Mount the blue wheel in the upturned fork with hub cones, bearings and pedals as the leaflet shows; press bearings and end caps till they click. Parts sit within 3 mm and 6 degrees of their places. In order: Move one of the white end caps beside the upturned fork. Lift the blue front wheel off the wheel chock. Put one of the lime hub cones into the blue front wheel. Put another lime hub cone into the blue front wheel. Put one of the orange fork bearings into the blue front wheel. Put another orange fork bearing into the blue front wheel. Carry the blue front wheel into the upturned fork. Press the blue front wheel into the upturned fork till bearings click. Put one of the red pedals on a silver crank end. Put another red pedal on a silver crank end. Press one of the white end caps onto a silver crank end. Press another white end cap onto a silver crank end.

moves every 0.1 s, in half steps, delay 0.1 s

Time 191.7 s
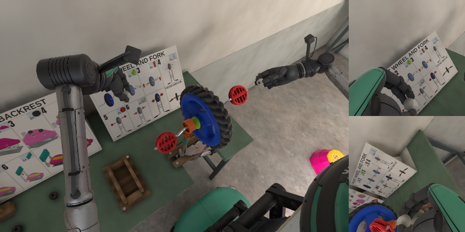C557 R585626369416500445461571559013t515532624i523559625m506561624r490543556l478542551e665611302 L469601330531595502525494403013t515468624i524439625m506441625r490457556l478458551e474589231

R480498485 L497538467497480467500
R494498496 L497538465496482470500
L497538465496482470500
L496540463497480467500
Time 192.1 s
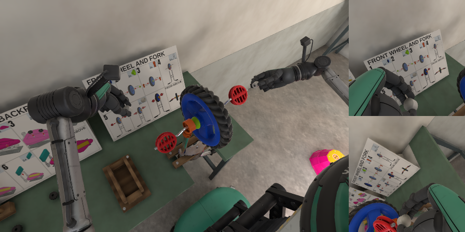C557 R581626367416500445461571559013t515532624i523559625m506561624r490543556l478542551e664613300 L469609323552585507536486408013t515468624i524439625m506441625r490457556l478458551e477594223

L496542463497480467500
L495542461497480467500
L497544461497482467500
L498546463498482469500
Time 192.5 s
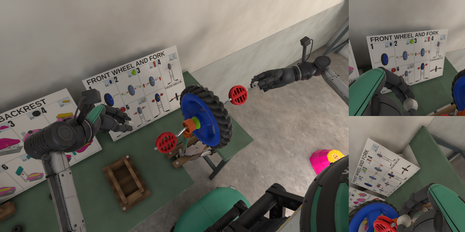C557 R581625367416500445461571559013t515532624i523559625m506561624r490543556l478542551e664613300 L469617315569570515545475414013t515468624i524439625m506441625r490457556l478458551e480599214

L500544462496482470500
L500544462496480468500
L502544463497480467500
L505544465497482467500
